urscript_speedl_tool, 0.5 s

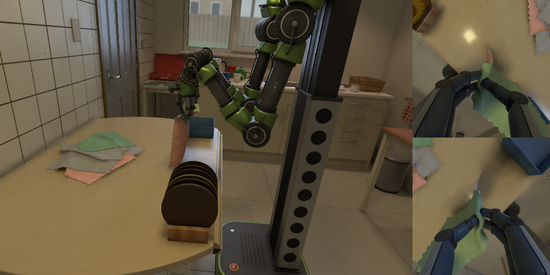R -61 303 1227, 1 100 0, 75 0 66, 0, tips 0 -9 146, 12 5 147, -12 5 147. L -73 304 1027, 0 100 0, -66 0 75, 0, tips 0 7 143, 12 -8 145, -12 -8 145. Base. Camera 1342, 2 36 93, 100 -6 0

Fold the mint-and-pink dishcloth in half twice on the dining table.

speedl(in_tool([0.066, -0.066, 0.062, 0.01, 0.00, 0.00]), a=5) # right
rq_move(255) # right
set_thumb([0.000, 0.000, 0.000]) # right
set_index([0.000, 0.000, 0.000]) # right
set_middle([0.000, 0.000, 0.000]) # right
speedl(in_tool([0.067, 0.065, 0.059, 0.00, 0.00, 0.00]), a=5) # left
rq_move(255) # left
set_thumb([0.000, 0.000, 0.000]) # left
set_index([0.000, 0.000, 0.000]) # left
set_middle([0.000, 0.000, 0.000]) # left
set_base([0.000, 0.000, 0.000])
